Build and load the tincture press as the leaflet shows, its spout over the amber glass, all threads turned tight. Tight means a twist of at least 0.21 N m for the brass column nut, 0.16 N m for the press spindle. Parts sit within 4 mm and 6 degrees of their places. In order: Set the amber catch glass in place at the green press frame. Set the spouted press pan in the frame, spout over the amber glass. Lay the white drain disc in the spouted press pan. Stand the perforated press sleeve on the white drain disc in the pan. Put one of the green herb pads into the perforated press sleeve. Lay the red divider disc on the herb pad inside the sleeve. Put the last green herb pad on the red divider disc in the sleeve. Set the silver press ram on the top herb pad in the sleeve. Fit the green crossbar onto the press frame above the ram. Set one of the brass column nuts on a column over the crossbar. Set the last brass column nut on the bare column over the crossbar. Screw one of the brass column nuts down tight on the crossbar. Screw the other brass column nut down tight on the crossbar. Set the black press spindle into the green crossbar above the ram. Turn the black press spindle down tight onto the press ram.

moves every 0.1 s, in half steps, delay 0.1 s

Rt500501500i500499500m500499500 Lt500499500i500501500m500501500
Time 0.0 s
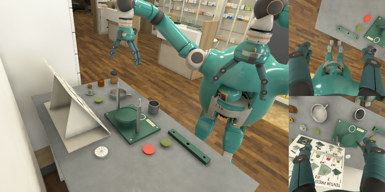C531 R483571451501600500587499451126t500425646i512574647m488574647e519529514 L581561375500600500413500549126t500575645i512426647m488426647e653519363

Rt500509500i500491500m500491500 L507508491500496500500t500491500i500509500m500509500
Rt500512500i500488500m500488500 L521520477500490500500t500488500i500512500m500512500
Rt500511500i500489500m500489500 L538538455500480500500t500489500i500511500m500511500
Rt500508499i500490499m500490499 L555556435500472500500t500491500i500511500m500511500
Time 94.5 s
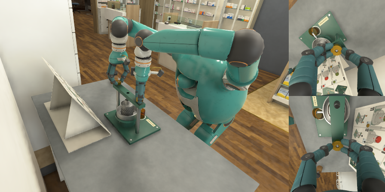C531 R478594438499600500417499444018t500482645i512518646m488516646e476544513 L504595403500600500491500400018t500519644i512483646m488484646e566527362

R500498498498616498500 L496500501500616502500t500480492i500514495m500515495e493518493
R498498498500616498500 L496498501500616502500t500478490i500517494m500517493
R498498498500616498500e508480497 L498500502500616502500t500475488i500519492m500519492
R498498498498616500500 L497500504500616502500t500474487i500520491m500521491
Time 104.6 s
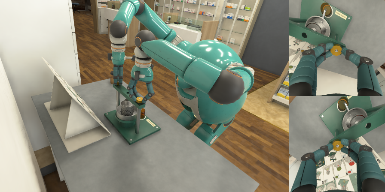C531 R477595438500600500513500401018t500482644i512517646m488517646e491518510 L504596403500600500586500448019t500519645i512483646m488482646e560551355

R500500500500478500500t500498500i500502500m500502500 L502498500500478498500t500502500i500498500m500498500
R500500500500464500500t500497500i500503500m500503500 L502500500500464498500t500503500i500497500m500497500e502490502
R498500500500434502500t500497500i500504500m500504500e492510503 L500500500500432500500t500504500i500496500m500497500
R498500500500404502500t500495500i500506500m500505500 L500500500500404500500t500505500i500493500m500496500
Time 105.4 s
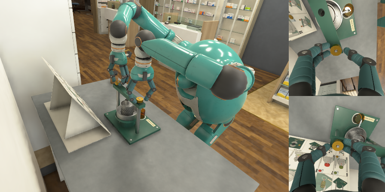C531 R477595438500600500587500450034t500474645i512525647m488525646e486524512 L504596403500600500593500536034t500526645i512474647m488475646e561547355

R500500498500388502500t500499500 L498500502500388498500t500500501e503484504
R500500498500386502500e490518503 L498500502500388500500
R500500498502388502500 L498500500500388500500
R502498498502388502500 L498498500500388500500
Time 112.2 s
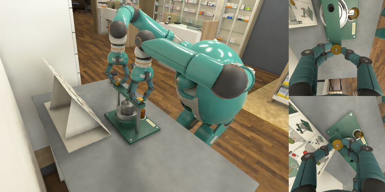C531 R477595437500600500600500509018t500482644i512519646m488516645e484528512 L504596403501600500588500548018t500518645i512481646m488485645e561547356

L497496506502494500500t500499500i500501500m500501500
L497496506500482500500t500501500i500499500m500499500
L497498506500466500500t500502500i500497500m500497500
L499498506500440500500t500503499i500496499m500497499e504486503
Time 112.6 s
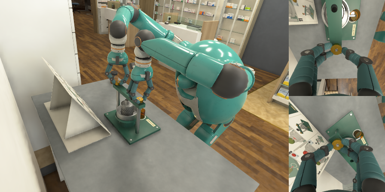C531 R477595437500600500600500509018t500482644i512519646m488516645e484528512 L504595403501600500583500556022t500520646i512480647m488483646e561547356

L499500504500418500500t500505500i500494500m500494500
L499500504500408500500t500506500i500496500m500493500
L500502502500406500500t500504500m500493501
L498498502500404500500m500496501e505480505
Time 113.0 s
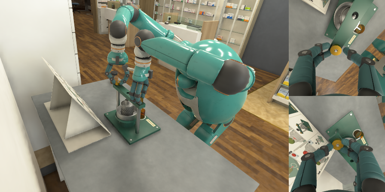C531 R477595437500600500600500509018t500482644i512519646m488516645e484528512 L504595404500600500537500593033t500526645i512475647m488477646e561544356

L498500500500406500500m500499501
L498498500500406500500
L500500500500412500500
L500500502500444500500
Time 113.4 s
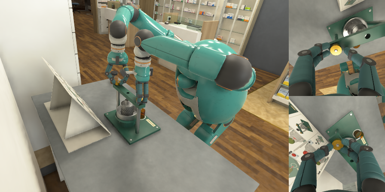C531 R477595437500600500600500509018t500482644i512519646m488516645e484527512 L504595403500600500469500595035t500527645i512475647m488474647e562541357

L500500502500480500500
L500500502500496500500
hold
hold
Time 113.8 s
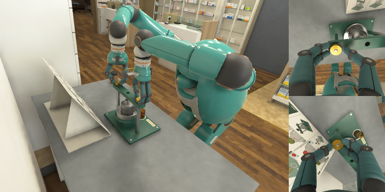C531 R477595437500600500600500509018t500482644i512519646m488516645e484527512 L504595404500600500453500588035t500527645i512475647m488474647e562540357

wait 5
L500500502500504500500t500492500i500508500m500509500
L500500502500506500500t500498499i500502499m500503499
Lt500489496i500509497m500510497
L500500500500506500500t500496500i500505500m500501500
L500500500500532500500t500498501i500500501m500499500
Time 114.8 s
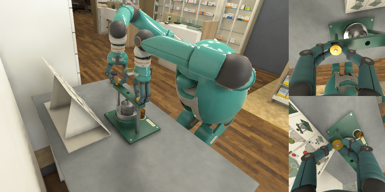C531 R477595437500600500600500509018t500482644i512519646m488516645e484527512 L504596404500600500456500590026t500522644i512479646m488479646e562540357

L500498502500560500500t500500501i500501500m500503499e498504500
L500500502500574500500t500488495i500509496m500512496
Ri500476490 L500500502500572500500t500483492i500514494m500516494
L500500502500548500500m500514496
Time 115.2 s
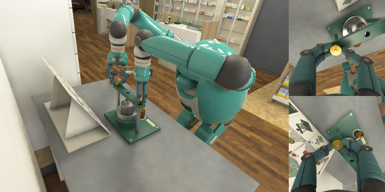C531 R477595437500600500600500509018t500482644i512519646m488516645e484528512 L504596404500600500491500600022t500519645i512480646m488480646e562542357

Lt500482492i500516494m500514495
Lt500479491i500518494m500516495
L498498502t500477490i500520493m500518494
L498498502500504500500t500476488i500520492m500519493
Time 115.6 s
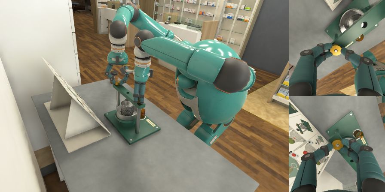C531 R477595437500600500600500509018t500482644i512519646m488516645e484528512 L504596404501600500512500599019t500518644i512481645m488483645e562543357

L498498502500526500500
L498498502500552502500i500520492
L497498504500564502500e498504500
Rm500485495 L496498503500562502500
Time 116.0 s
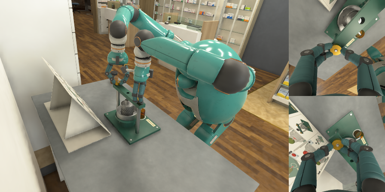C531 R477595437500600500600500509018t500482644i512519646m488516645e484528512 L504596403501600500530500595018t500517644i512481646m488484646e561544356

L496498503500542500500m500516493
L493498505
hold
L493498505502502502500
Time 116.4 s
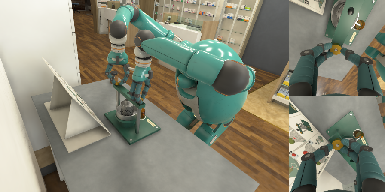C531 R477595437500600500600500509018t500482644i512519646m488516645e484528512 L505596403501600500556500583018t500517644i512481646m488485645e561544356

hold
Rt500519491i500482493m500488496 Lt500482492i500517494m500512496
R497498504t500507498i500493498m500496499 Lt500494498i500506499m500504499
Rt500499500i500501500m500501500 L493496505t500501500i500499500m500499500
R497496504t500498500i500502500m500502500 L493494505t500502500i500498500m500498500
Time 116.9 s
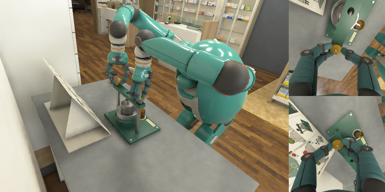C531 R477595437500600500600500509020t500481645i512519647m488517646e484528512 L504596403501600500556500583019t500519644i512480646m488484646e561545356

R497490506t500497500i500503500m500503500 L495490505t500503500i500497500m500497500
R499476510500498500500t500497500i500503500m500503500 L500474500t500503500i500496500m500497500
R497466520500492500500t500488501i500512500m500513500 L514460488500496500500i500497500m500499499
R491476553500478500500t500480500i500519500m500521500 L543460453500486500500m500498499
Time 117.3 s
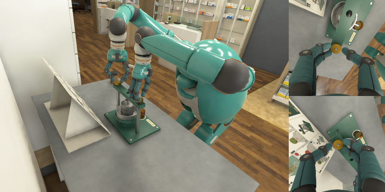C531 R476591439500600500600500509027t500478645i512523647m488521646e484527513 L504592403500600500557500582027t500522644i512477646m488480646e561544356

R482496592500466500500t500480500i500519500m500521500 L569470422500476500500t500502500i500499500m500496500e589490453
R477514614500456500500t500486500 L583480406500470500500t500503501i500499500e610494450
R476526620500450500500e501524615 L588486403500468500500i500499500m500497501e617500457
R474532620502446500500e507530612 L588490403500468498500t500502501e618506465
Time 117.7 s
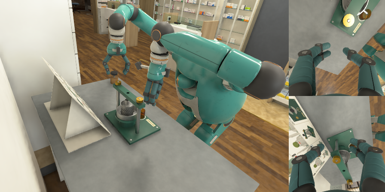C531 R472591458500600499593501536067t500457645i512542647m488542646e483528530 L519586387500600500541500591032t500525645i512476646m488476646e578541348

R474534618502442502500e514536609 L583492408500472498500i500499500e610508476
R474538618502440500500e520542606 L566496426500478498500t500501500m500499500
R476540618502440500500e529542601 L547498448498486500500
R476542618502440500500e538540596 L524500473
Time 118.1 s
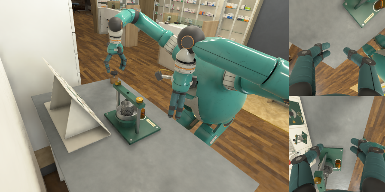C531 R467598484500600499570501571070t500456646i512543647m488543646e486536554 L535584369500600501523499597034t500526645i512475646m488475647e601543343

R474542618502442502500 L507500491
R474544618502442502500 L500500498500500498500
R474544616502444500500
R477542612502450500500
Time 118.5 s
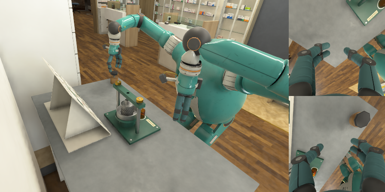C531 R462608509499600499534501594070t500456646i512543647m488543646e495545574 L537584367500600500522500598035t500526645i512475646m488475646e606543342

R478540604502456500500
R483532584502466500500
R486524559500478500500
R492512529500488500500
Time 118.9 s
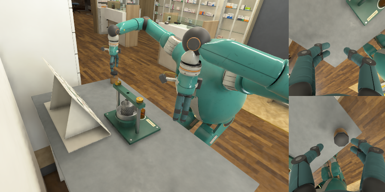C531 R458615529500600500507500600070t500456646i512543647m488543646e506551586 L537584367500600500522500598035t500526645i512475646m488475646e605543342

R499504510
hold
hold
R503510496502502502500t500504500i500496500m500496500
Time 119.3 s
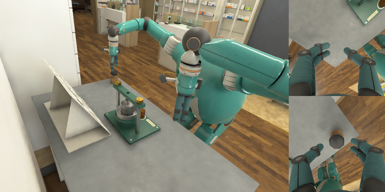C531 R457617532500600499503501600070t500456646i512543647m488543646e508551587 L537584367500600500522500598035t500526645i512475646m488475646e605543342

R505524495t500505500i500495500m500495500
R504534497500502500500m500495500
R502536498t500505500i500495500m500495500
R500528500t500505500i500495500m500495500
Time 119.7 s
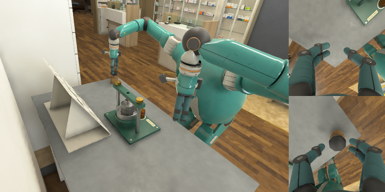C531 R458622531500600500504500600062t500460646i512539647m488539646e507552587 L537584367500600500522500598035t500526645i512475646m488475646e605543342

R500518500t500505500i500495500m500495500
Rt500505500i500495500m500495500
Rt500505500i500495500m500495500
Rt500505500i500495500m500495500
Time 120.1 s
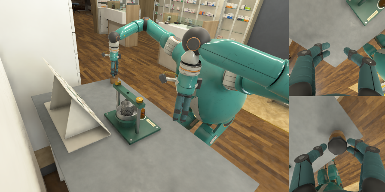C531 R458625531500600500504500600051t500466646i512534647m488533646e507552586 L537584367500600500522500598035t500526645i512475646m488475646e605543342

Rt500505500i500495500m500495500
Rt500501500i500494500m500501500
Rt500505499i500496499m500497500
R500494500t500515496i500490497m500490498
R500476500t500524492i500483495m500482496
